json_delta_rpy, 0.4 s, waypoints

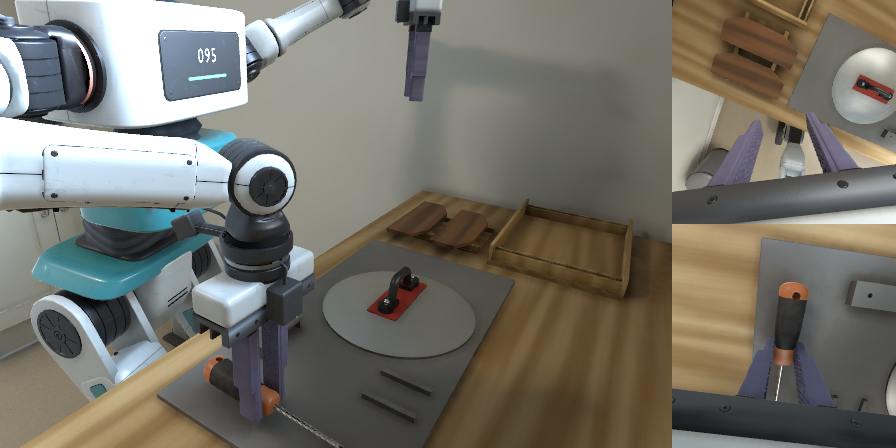R 399 -293 38, 0 0 -100, 23 97 0, 27. L 431 256 320, 0 0 -100, 34 -94 0, 60. Base. Camera 600 -634 416, -31 87 -39, 94 35 3

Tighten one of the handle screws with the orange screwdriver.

{"right": {"position": {"x": 10.4, "y": 43.9, "z": 64.2}, "rotation": {"roll": 7.9, "pitch": 10.7, "yaw": -6.0}, "grip": 0.00}, "left": {"position": {"x": 4.5, "y": -15.3, "z": 0.9}}, "base": {"forward": -0.1, "left": 0.0, "turn_left": 0.0}}
